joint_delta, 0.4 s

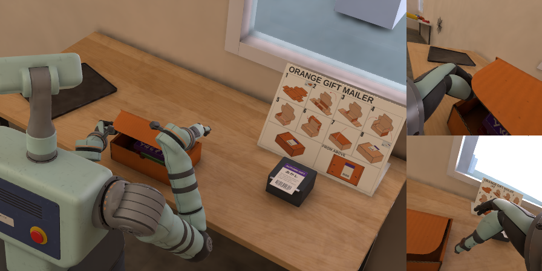R joints 33 19 -13 137 49 -131 106, 483 -161 203, 38 29 -88, 87 -42 24, 81, tips 13 -9 104, 18 88 104, 3 88 105. L joints 19 13 -34 117 -15 -88 154, 519 110 106, 83 -40 -40, -44 -90 -1, 0, tips 13 -32 104, 17 -44 106, 4 -43 105. Torso joints 234. Base. Camera -679 -703 1323, 70 30 -65, 44 -89 6

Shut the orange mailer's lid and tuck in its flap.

R622419487381675291534500t500500500i500500500m500500500 L500501500500505503498500t503482493i499518492m500504498 B500500500
